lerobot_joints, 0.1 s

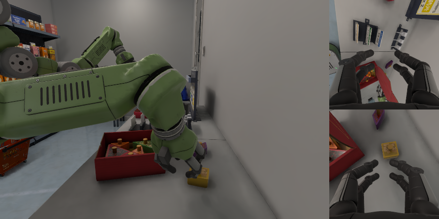R joints -2 -3 66 36 56 -93 64, 628 -61 851, 32 48 -82, 82 -58 -1, 24, tips 18 -20 147, 18 20 146, -18 20 146, -18 -20 146. L joints 48 20 45 67 100 -156 -143, 525 504 1028, 50 -19 -85, 87 3 50, 46, tips 18 31 146, 18 -31 146, -18 -31 146, -18 31 146. Torso joints 670. Base. Camera 518 -447 1083, 16 96 -23, 99 -16 1
{"right_j1.pos": -2.0, "right_j2.pos": -3.0, "right_j3.pos": 66.2, "right_j4.pos": 35.9, "right_j5.pos": 56.4, "right_j6.pos": -93.3, "right_j7.pos": 64.5, "right_grip.pos": 19, "right_thumb_x.pos": 18.4, "right_thumb_y.pos": -20.1, "right_thumb_z.pos": 146.5, "right_index_x.pos": 18.4, "right_index_y.pos": 20.1, "right_index_z.pos": 146.4, "right_middle_x.pos": -18.4, "right_middle_y.pos": 20.4, "right_middle_z.pos": 146.5, "right_ring_x.pos": -18.4, "right_ring_y.pos": -20.1, "right_ring_z.pos": 146.3, "left_j1.pos": 48.0, "left_j2.pos": 20.4, "left_j3.pos": 45.1, "left_j4.pos": 67.5, "left_j5.pos": 100.1, "left_j6.pos": -155.9, "left_j7.pos": -142.8, "left_grip.pos": 36, "left_thumb_x.pos": 18.4, "left_thumb_y.pos": 30.6, "left_thumb_z.pos": 146.2, "left_index_x.pos": 18.4, "left_index_y.pos": -31.1, "left_index_z.pos": 146.4, "left_middle_x.pos": -18.4, "left_middle_y.pos": -31.1, "left_middle_z.pos": 146.4, "left_ring_x.pos": -18.4, "left_ring_y.pos": 31.2, "left_ring_z.pos": 146.4, "t1.pos": 670.0, "forward.pos": 0.0, "left.pos": 0.0, "turn_left.pos": 0.0}

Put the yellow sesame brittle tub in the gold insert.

{"right_j1.pos": -4.2, "right_j2.pos": 10.4, "right_j3.pos": 56.9, "right_j4.pos": 28.7, "right_j5.pos": 54.2, "right_j6.pos": -88.7, "right_j7.pos": 62.0, "right_grip.pos": 19, "right_thumb_x.pos": 18.4, "right_thumb_y.pos": -20.0, "right_thumb_z.pos": 146.3, "right_index_x.pos": 18.4, "right_index_y.pos": 20.0, "right_index_z.pos": 146.0, "right_middle_x.pos": -18.4, "right_middle_y.pos": 20.1, "right_middle_z.pos": 146.5, "right_ring_x.pos": -18.4, "right_ring_y.pos": -20.0, "right_ring_z.pos": 146.4, "left_j1.pos": 48.1, "left_j2.pos": 20.3, "left_j3.pos": 45.2, "left_j4.pos": 67.4, "left_j5.pos": 100.3, "left_j6.pos": -156.0, "left_j7.pos": -142.7, "left_grip.pos": 36, "left_thumb_x.pos": 18.4, "left_thumb_y.pos": 30.8, "left_thumb_z.pos": 146.3, "left_index_x.pos": 18.4, "left_index_y.pos": -30.5, "left_index_z.pos": 146.5, "left_middle_x.pos": -18.4, "left_middle_y.pos": -30.5, "left_middle_z.pos": 146.5, "left_ring_x.pos": -18.4, "left_ring_y.pos": 30.5, "left_ring_z.pos": 146.5, "t1.pos": 670.0, "forward.pos": 0.0, "left.pos": 0.1, "turn_left.pos": 0.0}
